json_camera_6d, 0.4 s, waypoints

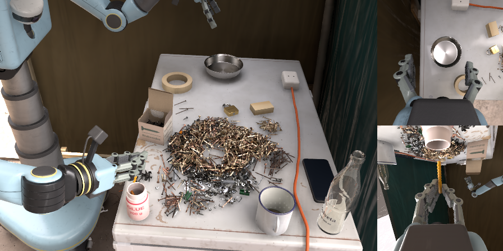R -108 74 821, 63 -17 76, -74 -42 52, 5. L 96 -385 1352, 49 70 52, -7 63 -78, 104. Camera 743, 2 -78 -63
{"right": {"position": [-0.108, 0.074, 0.821], "rotation": [-0.228, 0.892, 0.390, -0.741, -0.419, 0.525], "gripper": 0.005}, "left": {"position": [0.096, -0.385, 1.352], "rotation": [0.871, -0.341, -0.353, -0.070, 0.625, -0.777], "gripper": 0.104}}

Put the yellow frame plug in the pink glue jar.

{"right": {"position": [-0.112, 0.081, 0.819], "rotation": [-0.209, 0.873, 0.440, -0.742, -0.435, 0.510], "gripper": 0.000}, "left": {"position": [0.097, -0.384, 1.352], "rotation": [0.870, -0.344, -0.354, -0.069, 0.626, -0.776], "gripper": 0.104}}
